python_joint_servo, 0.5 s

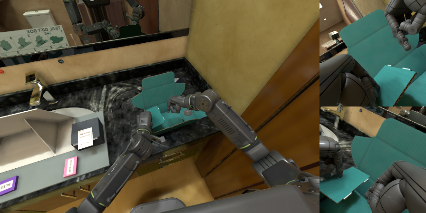R joints 17 35 -24 109 55 -59 7, 503 -126 118, 0 37 -93, 88 45 18, 0, tips 18 37 67, 15 40 104, 5 36 63, -9 34 56, -18 32 50. L joints 8 9 -47 105 -37 -49 61, 498 -36 87, 53 -23 -82, -84 3 -55, 0, tips 18 -37 68, 14 -41 105, 5 -37 62, -8 -34 56, -19 -32 50. Torso joints 794. Base. Head -10 51. Camera 126 -14 638, 62 -11 -78, -17 -98 0
right.servo_j([0.297, 0.612, -0.414, 1.904, 0.953, -1.023, 0.128])
right.gripper.move(0.000)
right.move_thumb(0.018, 0.037, 0.067)
right.move_index(0.015, 0.040, 0.104)
right.move_middle(0.005, 0.036, 0.063)
right.move_ring(-0.009, 0.034, 0.056)
right.move_little(-0.018, 0.032, 0.050)
left.servo_j([0.137, 0.151, -0.816, 1.840, -0.642, -0.859, 1.064])
left.gripper.move(0.000)
left.move_thumb(0.018, -0.037, 0.068)
left.move_index(0.014, -0.041, 0.105)
left.move_middle(0.005, -0.037, 0.062)
left.move_ring(-0.008, -0.034, 0.056)
left.move_little(-0.019, -0.032, 0.050)
torso.move(0.794)
base.move(0.000, 0.000, 0.000)
head.move(-0.175, 0.891)

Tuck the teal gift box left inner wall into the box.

right.servo_j([0.304, 0.613, -0.413, 1.905, 0.966, -1.037, 0.134])
right.move_thumb(0.023, 0.048, 0.073)
right.move_index(0.015, 0.040, 0.105)
left.servo_j([0.138, 0.151, -0.815, 1.832, -0.639, -0.856, 1.066])
left.move_index(0.013, -0.047, 0.106)
left.move_ring(-0.008, -0.033, 0.056)
